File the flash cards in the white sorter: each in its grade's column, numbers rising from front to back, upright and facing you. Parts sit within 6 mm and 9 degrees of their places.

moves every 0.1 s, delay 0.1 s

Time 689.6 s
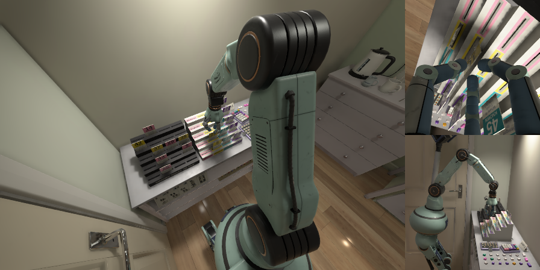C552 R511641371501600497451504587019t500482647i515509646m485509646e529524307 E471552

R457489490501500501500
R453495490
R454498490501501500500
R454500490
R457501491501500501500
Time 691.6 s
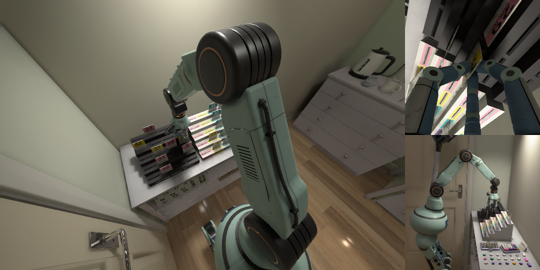C552 R474645362500600500452500588005t500489646i509506646m491505646e513528306 E471552

R501498500t500506497i493496496m507496496
R501489500t500508496i490494494m510494494
R501477501i492495495m508495495
R506467503i494495496m506495496
R514463507
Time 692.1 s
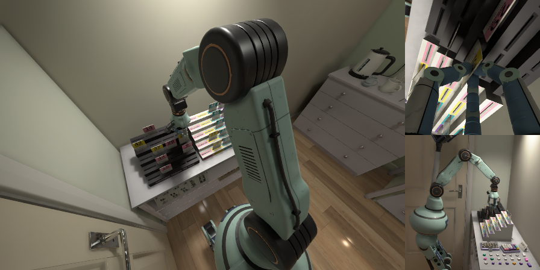C552 R475638362500600500452500588000t500491646i506505645m494505644e516525302 E471552

R528472516
R541486524499500500500
R547500527498500499500
R547508527
R544510526499501499500
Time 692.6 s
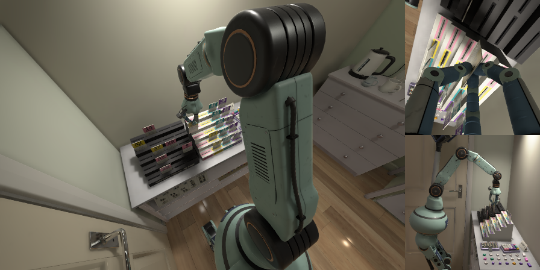C552 R496630374500600498452502588000t500491646i506505645m494504644e524524305 E471552

R538509522498501499500
R528507516
R520506511499500499500
R510503506
R503501502
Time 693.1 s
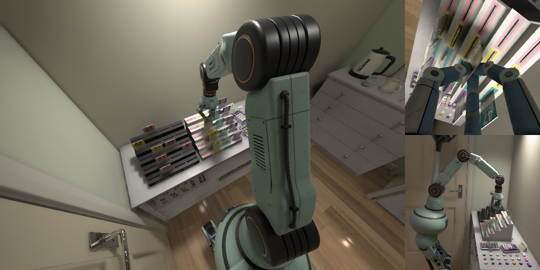C552 R510634382501600495452505588000t500491646i506504645m494504644e528527312 E471552

hold
Rt500507496i495494496m505494496
R500501500
R500508499
R501515498
R501515499500499500500
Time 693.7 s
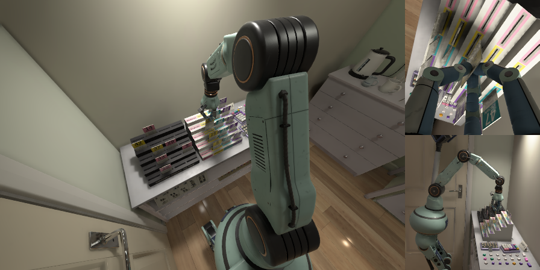C552 R510637382501600495452505588000t500491646i506504644m494504644e528528313 E471552

R501512500
R500510500
R500510500
R500512500
R500513500
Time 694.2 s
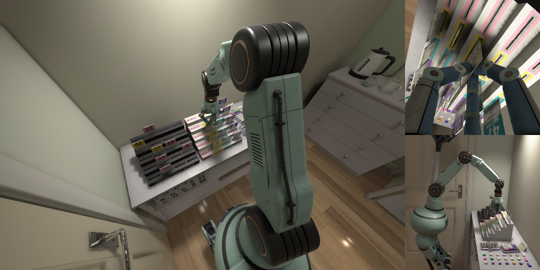C552 R511642382501600495452505587000t500491646i506504644m494504644e527530315 E471552

R500508500
R500503500
hold
Rt500508496i495494497m504494497
Rt500506497i497496498m503496498
Rt500502499i499499499m501499499
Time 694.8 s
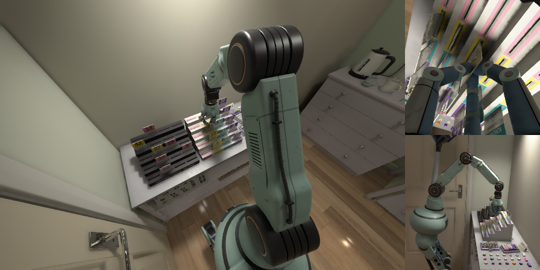C552 R511645382501600496452504587000t500491646i506504645m493504644e527531316 E471552

Rt500499500i501501500m499501500
Rt500497500i503502500m497502500
Rt500495500i505502500m496502500
Rt500493500i507503501m494503501
hold
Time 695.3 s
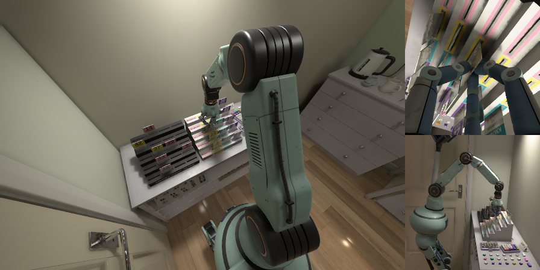C552 R511645382501600496452504587009t500486646i510506645m490506644e527531316 E471552

Rm496502502
Ri502501501m497501501
R500499500t500500501
R500497500
R500492500
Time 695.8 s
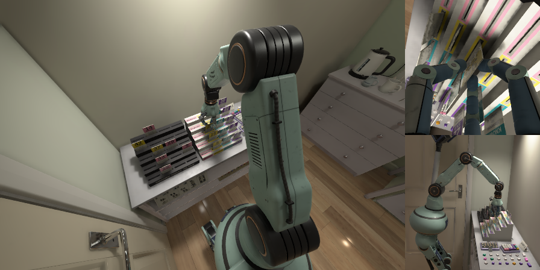C552 R511645382501600496452505587019t500482647i515509646m485509646e527531316 E471552

R499485499
R497476498
R492471496
R480474489
R468481482501500500500
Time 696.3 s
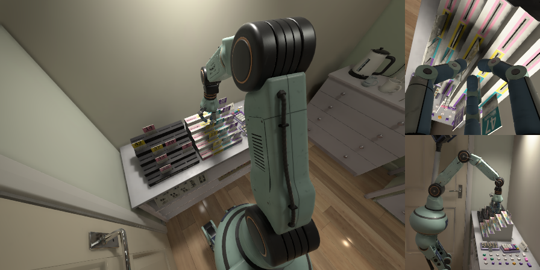C552 R506633379501600496452504587019t500482647i515509646m485509646e527526310 E471552

R461488478
R458495477
R456501476
R456505476500500501500
R455507475501500501500
